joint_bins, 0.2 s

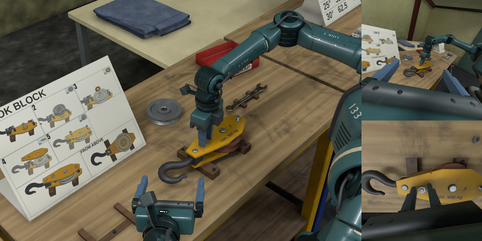R joints 95 15 -102 82 -84 79 73, 494 -28 87, 1 0 -100, -12 -99 0, 28. L joints 15 48 18 95 -52 86 -54, 438 319 261, 28 -96 -7, -95 -29 7, 110. Torso joints 407. Base. Camera 140 946 996, 31 -71 -63, -91 -40 0

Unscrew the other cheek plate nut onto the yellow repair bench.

129 128 127 128 129 127 217 64 128 128 128 128 128 128 128 255 128 128 128 128
